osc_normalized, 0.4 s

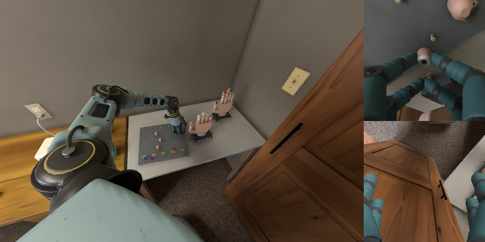R 398 -189 605, 0 0 -100, 0 100 0, 112, tips 19 -66 131, 19 66 131, -19 66 131, -19 -66 131. L 498 367 46, 5 -30 -95, 98 17 0, 12, tips 19 14 130, 19 -14 130, -19 -5 128, -19 6 128. Base. Head 39 46. Camera 117 52 651, 54 44 -72, 63 -78 0

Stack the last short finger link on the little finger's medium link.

[0.000, 0.000, 0.000, 0.000, 0.000, 0.000, -1.00, 0.000, 0.000, 0.000, 0.000, 0.000, 0.000, 0.000, 0.000, 0.000, 0.000, 0.000, 0.000, -0.003, -0.001, 0.531, 0.000, 0.000, 0.000, 1.00, 0.000, -0.006, -0.003, 0.000, 0.000, 0.000, 0.000, 0.000, 0.000, 0.000, 0.000, 0.000, 0.000, 0.000, 0.000, 0.000, 0.000]
